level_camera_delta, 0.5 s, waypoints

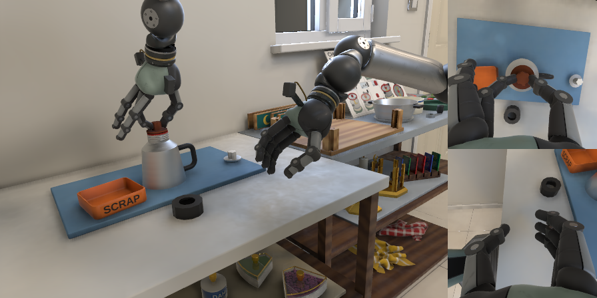R 89 212 562, -63 65 -43, -57 -2 82, 44, tips 0 -32 145, 23 30 147, 0 30 147, -23 30 147. L -163 138 689, -25 91 34, 82 1 58, 14, tips 0 17 144, 23 -82 143, 0 -15 145, -23 -89 140. Base. Camera 293, -2 29 96, 100 8 0

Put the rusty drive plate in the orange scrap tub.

R500500500500500500501t500501500i500500500m500500500r500500500 L495487493499496499486t500471484i500503502m500541473r500506503 B500500500
